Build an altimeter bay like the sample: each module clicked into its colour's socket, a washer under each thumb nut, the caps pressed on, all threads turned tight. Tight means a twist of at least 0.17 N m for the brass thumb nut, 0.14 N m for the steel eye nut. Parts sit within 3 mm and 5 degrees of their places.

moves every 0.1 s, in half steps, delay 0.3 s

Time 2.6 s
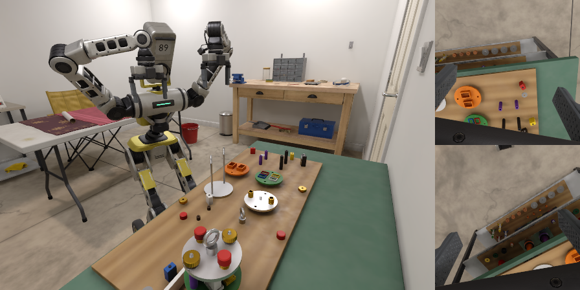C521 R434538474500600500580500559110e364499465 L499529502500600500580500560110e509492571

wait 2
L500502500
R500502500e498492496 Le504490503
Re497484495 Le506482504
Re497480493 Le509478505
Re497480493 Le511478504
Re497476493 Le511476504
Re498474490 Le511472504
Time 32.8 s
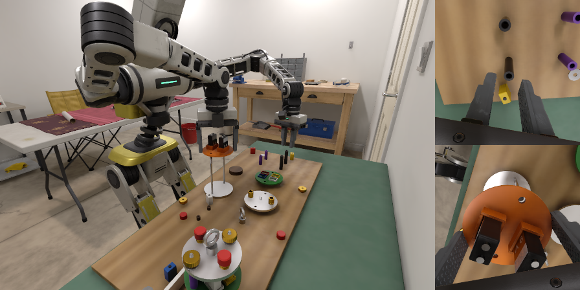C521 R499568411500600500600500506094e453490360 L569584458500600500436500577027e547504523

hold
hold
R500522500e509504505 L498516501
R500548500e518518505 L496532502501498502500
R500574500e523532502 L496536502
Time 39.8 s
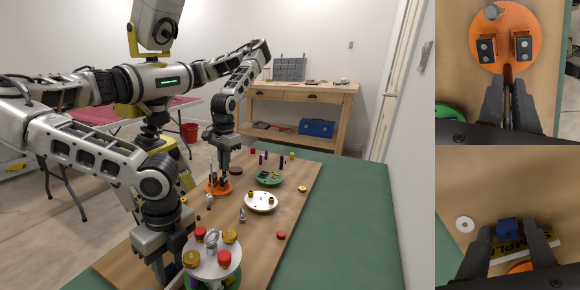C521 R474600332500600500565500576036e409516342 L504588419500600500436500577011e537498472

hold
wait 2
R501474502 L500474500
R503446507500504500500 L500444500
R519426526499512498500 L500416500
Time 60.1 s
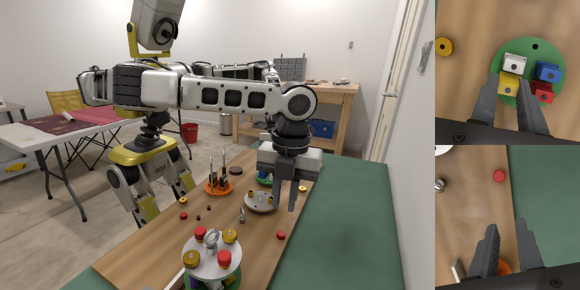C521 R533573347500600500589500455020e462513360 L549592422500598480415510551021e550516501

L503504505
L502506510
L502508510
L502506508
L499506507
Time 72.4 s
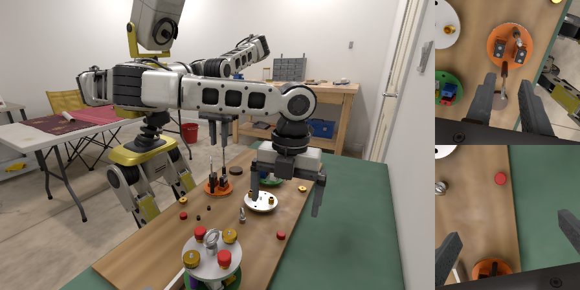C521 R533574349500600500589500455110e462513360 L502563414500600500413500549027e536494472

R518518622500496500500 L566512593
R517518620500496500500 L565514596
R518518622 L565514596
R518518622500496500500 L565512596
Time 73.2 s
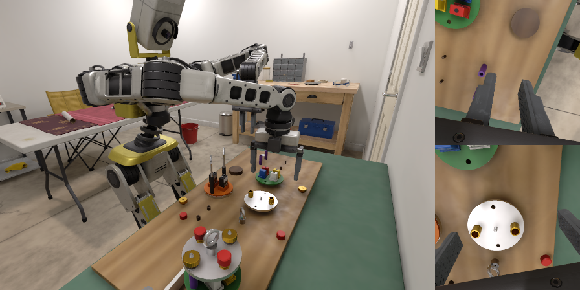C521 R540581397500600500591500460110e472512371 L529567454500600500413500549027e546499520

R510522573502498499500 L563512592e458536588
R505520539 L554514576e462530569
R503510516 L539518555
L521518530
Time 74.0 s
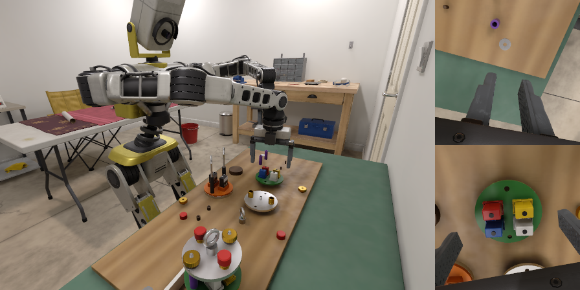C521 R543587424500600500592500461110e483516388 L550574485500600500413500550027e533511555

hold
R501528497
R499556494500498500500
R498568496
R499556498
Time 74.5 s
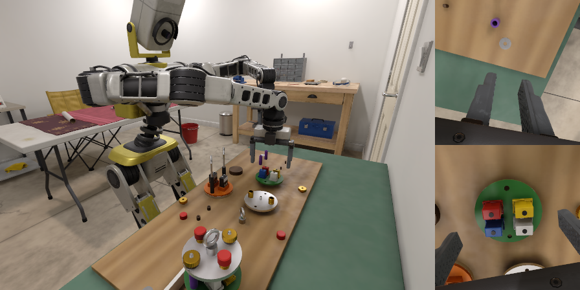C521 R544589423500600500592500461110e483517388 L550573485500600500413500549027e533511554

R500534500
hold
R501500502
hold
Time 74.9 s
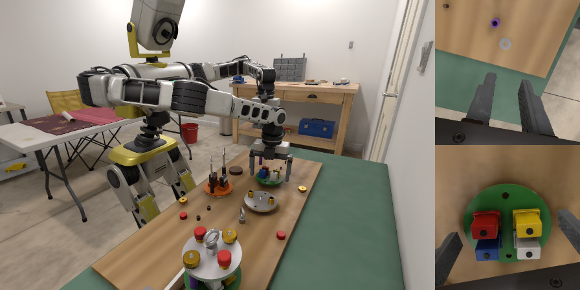C521 R543600423500600500593500462110e483523389 L550573485500600500413500549027e533511554

hold
hold
R500500500500500500460
R500500500500500500460
R499500498500500500460
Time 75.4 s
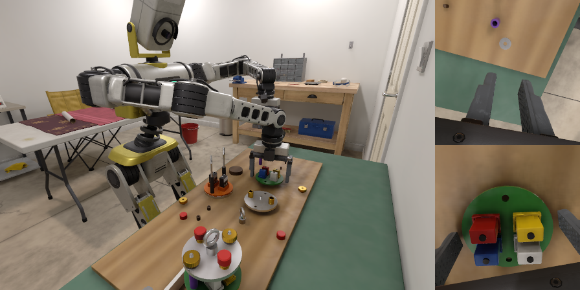C521 R543600423500600500593500462110e483524389 L550573485500600500413500549027e533511554

R500500500500500500490
R500500500500500500490
R500500500500500500490
hold
hold
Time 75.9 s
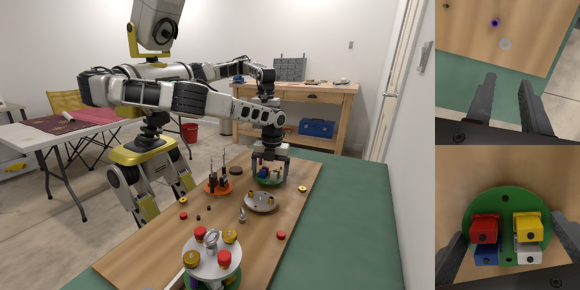C521 R543600423500600500593500462094e483524389 L550573485500600500413500549027e533511554

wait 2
R500476500
R500450500 L501502497
R502422499 L500516482500502500500
R500406500 L501532464500504500500
R497396499 L503548446500506500500
R490398498 L502558435499506498500
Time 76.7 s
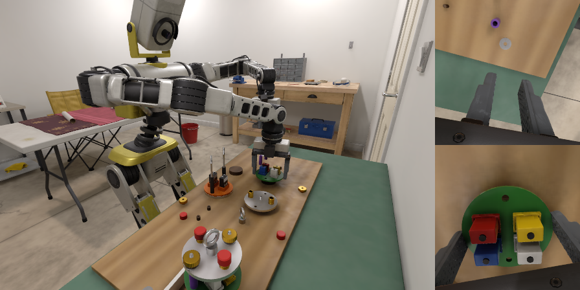C521 R543595423500600500593500462094e483521388 L550573485500600500413500549027e533511554

R472406491 L501556446500506500500
R447420485e466438456 L502544466
R422450479e453450438 L501522484
R404478474 L500506496497500499500
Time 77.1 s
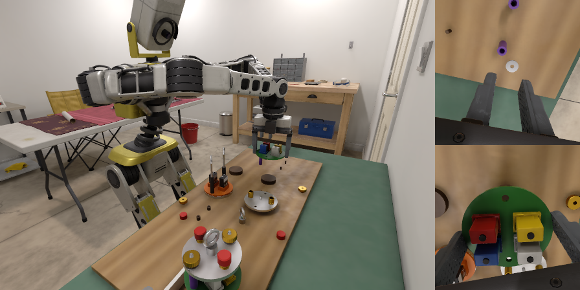C521 R543574423500600500593500462094e481510386 L550583474500600501415500553027e541510543

R394500472
R392508471
R394514472 L500500500
R401514473
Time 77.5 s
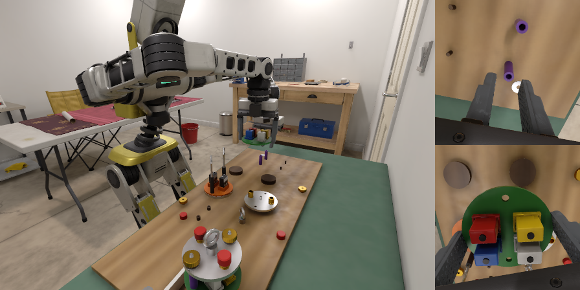C521 R525563418501600500593499462094e468499369 L551589470500600500416500554027e543511538

R424518480
R450522488
R477516493
R493506499
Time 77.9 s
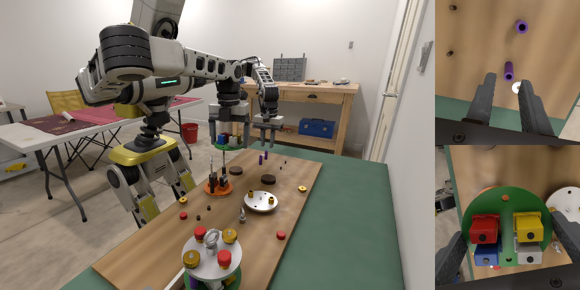C521 R506565413501600500593499462094e458498360 L551589470500600500416500554027e543511538

hold
hold
hold
R500502500
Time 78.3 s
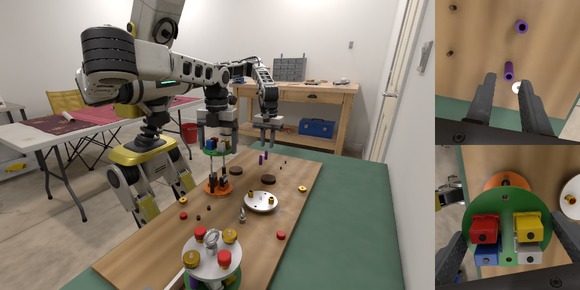C521 R499567411500600500593500462094e454499356 L551589470500600500416500554027e543511538

R502504499
R502506499
R500506500
R500508500
R500510500
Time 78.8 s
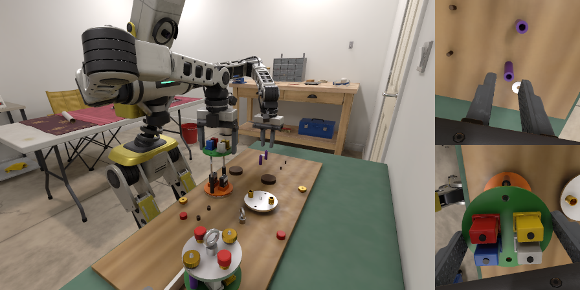C521 R499568411500600500593500462094e454499356 L551589470500600500416500554027e543511538

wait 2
R500502500
R500496500
R500494500
hold
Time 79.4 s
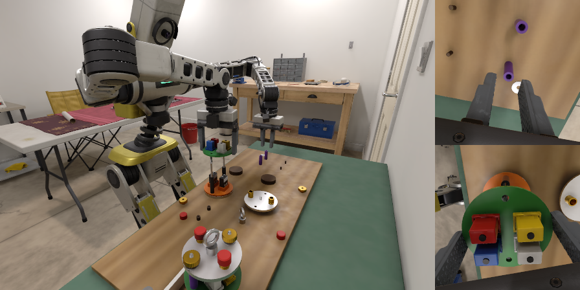C521 R499568411500600500593500462094e454499356 L551589470500600500416500554027e543511538

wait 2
R497500499
R496502497
R496506497
R499508498
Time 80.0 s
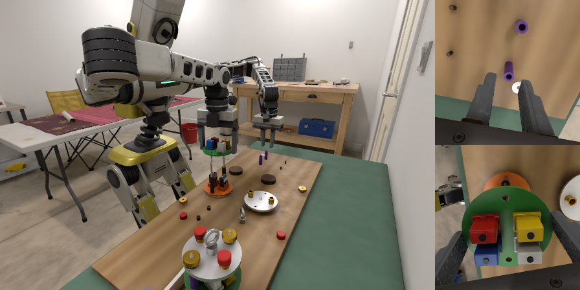C521 R499568411500600500593500462094e454499356 L551589470500600500416500554027e543511538

R500508500
R500506500
hold
hold
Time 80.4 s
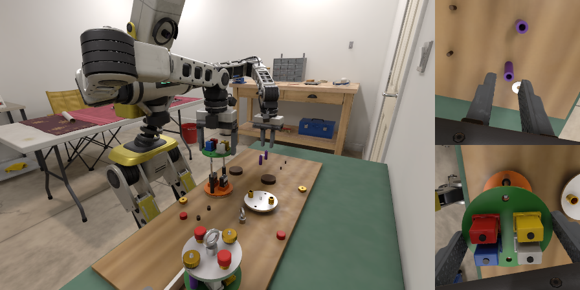C521 R499569410500600500593500462094e453500356 L551589470500600500416500554027e543511538

hold
R500518500 L498516501
R500538500e508510503 L496532502
R500558500e513520505 L499538503e505506491
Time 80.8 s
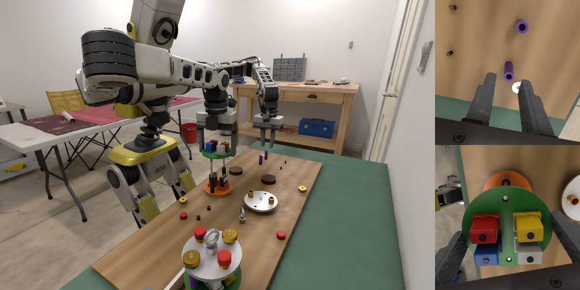C521 R499569410500600500593500462094e453500356 L551589470500600500416500554027e543511538

R500564500e515530504 L501532502
R500558500 L500518500
R500542500
R500522500
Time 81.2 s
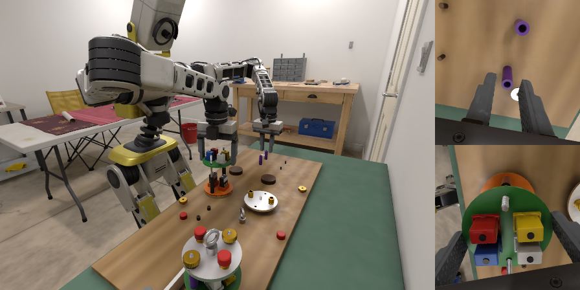C521 R499579411500600500593500462094e455502356 L550595470500600500416500554027e544513537

hold
hold
R500500500500500500516 L500500500500500500473
hold
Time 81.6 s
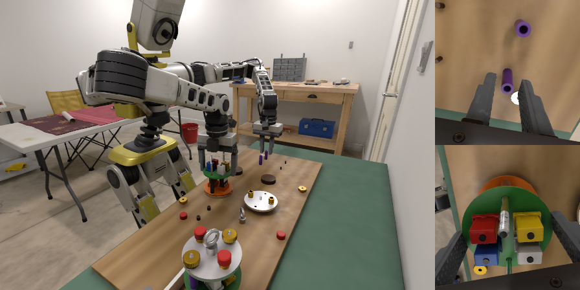C521 R499586410500600500593500462094e457508356 L550596470500600500416500554027e544513536

hold
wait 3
R500474500 L499474498
R502444499 L496446495
R503416492 L481426478
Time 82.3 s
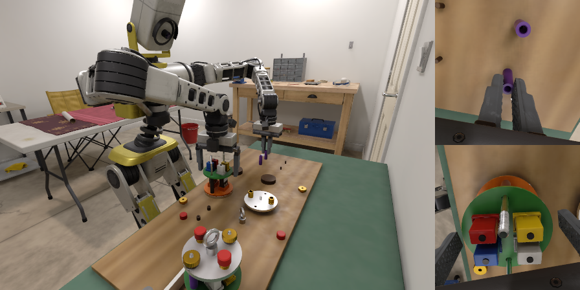C521 R499586410500600500593500462110e457508356 L550596470500600500416500554012e544513536

R508404479 L463422458
R519416447 L444432438
R528442418 L432446426e516458422
R536474399 L427452419
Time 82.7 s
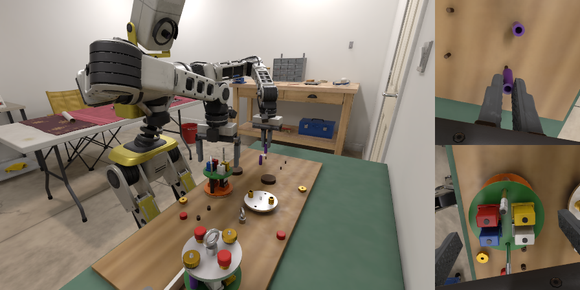C521 R499576410500600500593500462110e454503356 L549587468500600499416501554012e544510537

R539500391 L427452419
R540512388 L427454419
R542514387e492514493 L427454419
R542512387 L427452419
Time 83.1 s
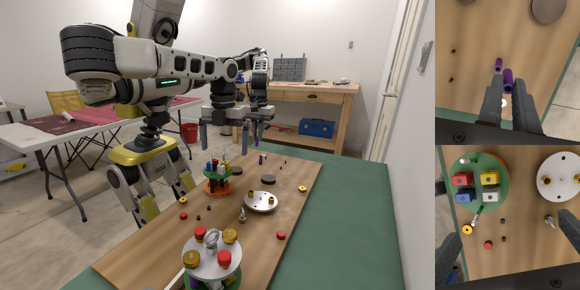C521 R504562395500600500593500462110e447499352 L535574453501600500416500554012e547502522

R540514388 L428452421
R539518391 L428454421e471468405
R539522400 L432458426e465468412
R529532429 L446474441e470480430
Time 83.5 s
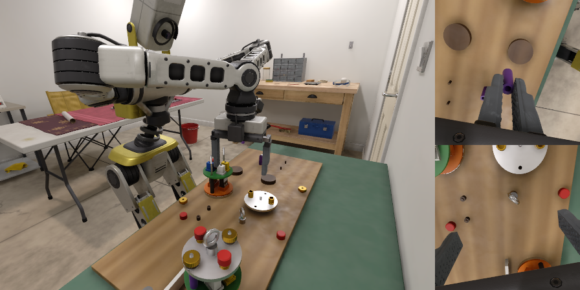C521 R513565371500600501593501462110e445503350 L520564436500600500416500554012e546495502

R515538462 L463490460e478492453
R507528486 L484500479
L495500494
hold
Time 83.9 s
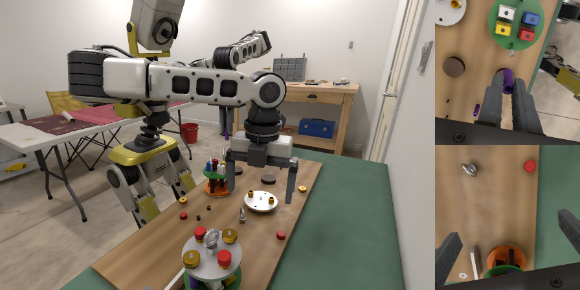C521 R521571349500600501593501462110e449509351 L505555420500600500416500554012e538489481

hold
hold
L504514503
L504526505
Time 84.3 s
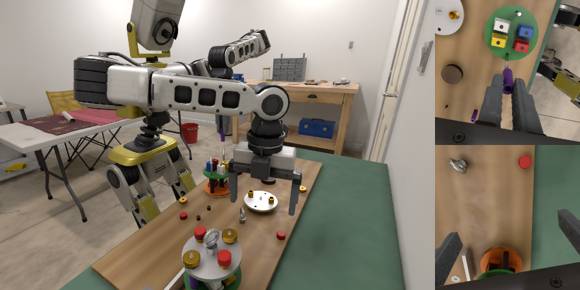C521 R521573349500600500593500462110e450510351 L503555418500600500416500554012e538489481

L504526503
L502520499
L500516500
L500514500
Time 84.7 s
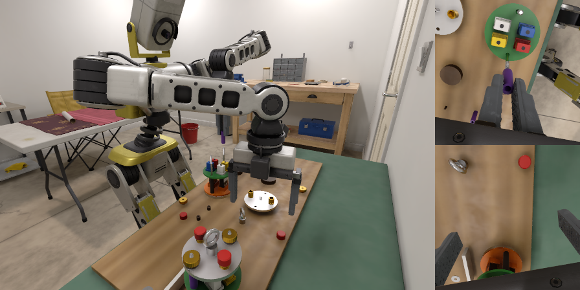C521 R521573349500600500593500462110e450510351 L504558419500600500416500554012e539490481

hold
hold
L500500500
hold
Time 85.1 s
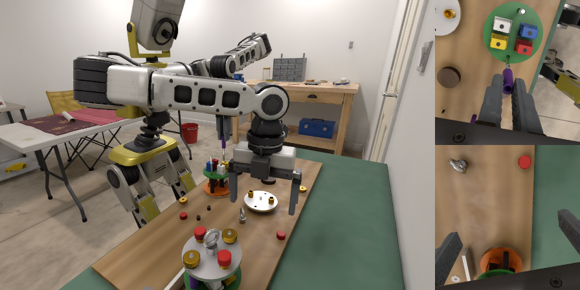C521 R521573349500600500593500462110e450510351 L504562419500600500416500554012e539492480

L500504500
L500516500
L500534500
L500552500
L500560500
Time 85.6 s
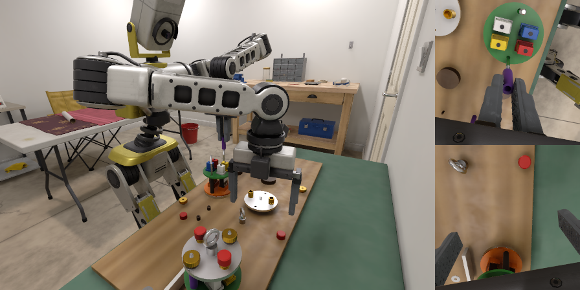C521 R521573349500600500593500462110e450510351 L504563419500600500416500554012e539492480

L500554500
L500540500
L500520500
hold
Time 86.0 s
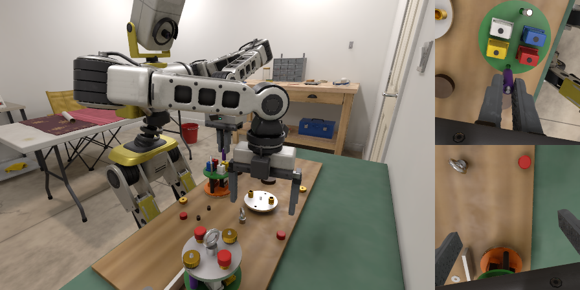C521 R521573349500600500593500462110e450510351 L504574419500600500416500554012e540497478

hold
L500500500500500500515
hold
hold
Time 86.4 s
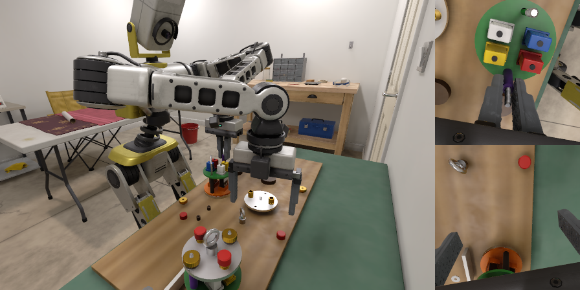C521 R521573349500600500593500462110e450510351 L504577419500600500416500554012e540500477

hold
L500494500
L500472500
L504444503
L513420514
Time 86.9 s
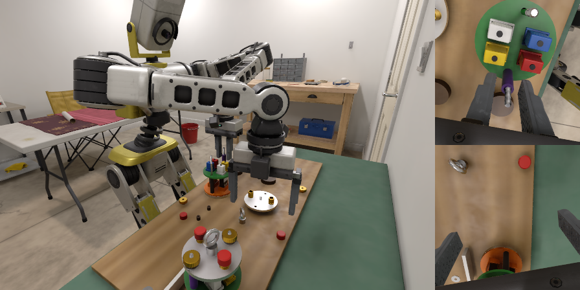C521 R521573349500600500593500462110e450510351 L504577419500600500416500554027e540500477

L529416528e504456551
L552460550
L570512569
L577550579
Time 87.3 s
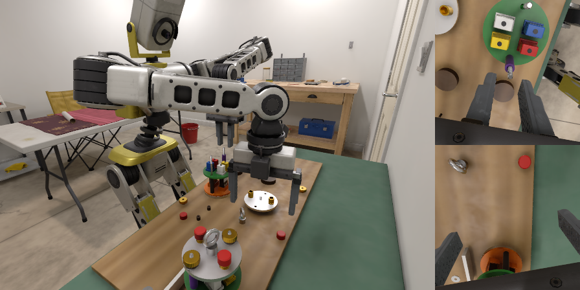C521 R521573349500600500593500462110e450510351 L507562422500600500416500554027e541492484

L578562576502498499500
L574566573
L574564573e510534586
L574564573e502532581
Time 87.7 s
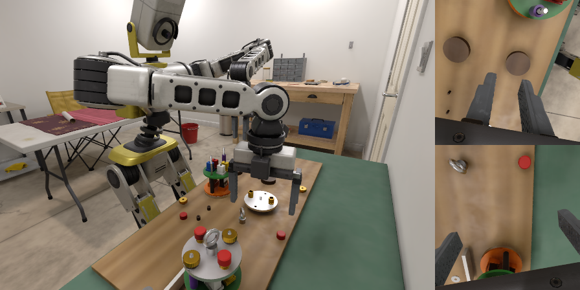C521 R521573349500600500593500462110e450510351 L523569437500600500415500553027e547498503

L570562569500498500500e498536572
L553554552e497530550
L534542535
L516524515
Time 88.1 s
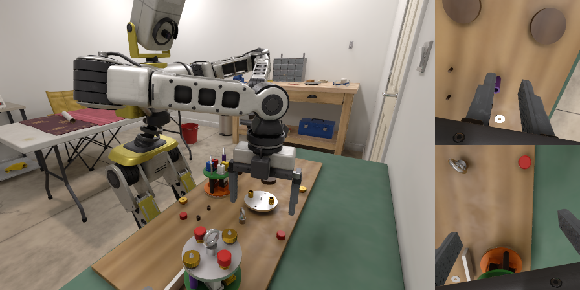C521 R521573349500600500593500462110e450510351 L536581451500600500415500553027e548503516

hold
L500500500
hold
hold
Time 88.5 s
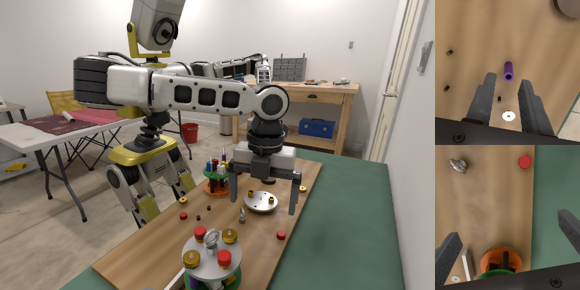C521 R521573349500600500593500462110e450510351 L543589457500600500415500553027e547508524

hold
L500516500
L498532501
L498536501
L498530501
L500518500
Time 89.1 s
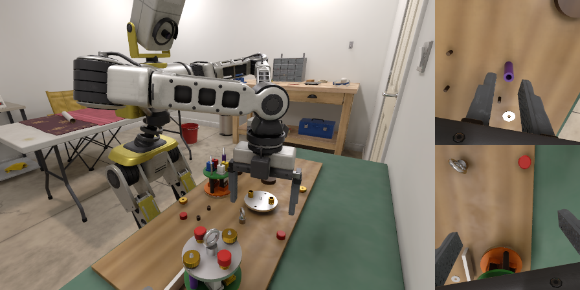C521 R521573349500600500593500462110e450510351 L542591457500600500415500552027e548510524

hold
hold
hold
L500500500500500500473
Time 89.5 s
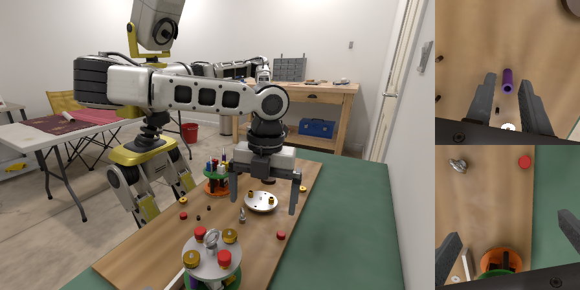C521 R521573349500600500593500462110e450510351 L542596457500600500415500552027e548512523

hold
hold
hold
hold
hold
